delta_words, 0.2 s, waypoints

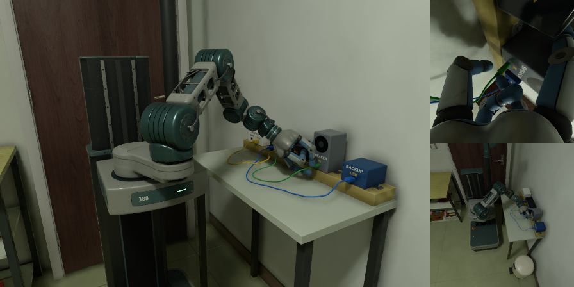R 335 348 923, 76 56 -34, 38 -80 -45, 15, tips 0 -39 157, 118 0 143, 0 -5 145, 24 0 98. Base. Camera 421, 0 28 96, 100 1 0

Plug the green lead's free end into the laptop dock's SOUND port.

R right 0 tipaway 0 close 10t500510504i500500500m500499499r500500500 B500500500
